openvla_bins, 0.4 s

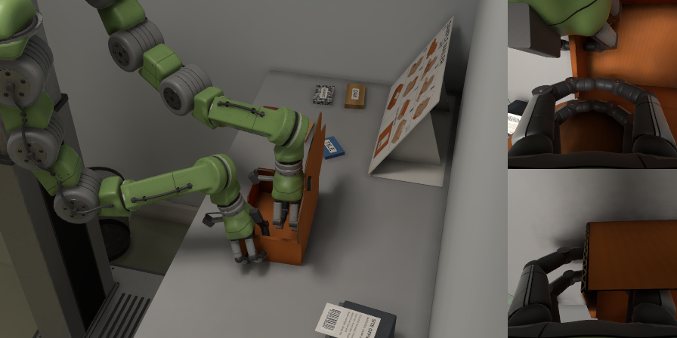R 13 200 1676, 39 75 53, 24 -64 73, 7, tips 19 -12 129, 18 11 128, -18 11 128, -18 -12 129. L 82 128 1633, 4 85 53, 24 -52 82, 0, tips 18 9 131, 18 -3 129, -18 -6 129, -18 7 130. Base. Camera 1253, -4 -76 -65

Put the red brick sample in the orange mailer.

133 118 121 128 128 128 38 128 122 128 128 134 128 128 133 128 128 123 128 117 78 155 128 128 128 1 128 128 128 128 128 128 128 128 128 128 128 128 128 128 128
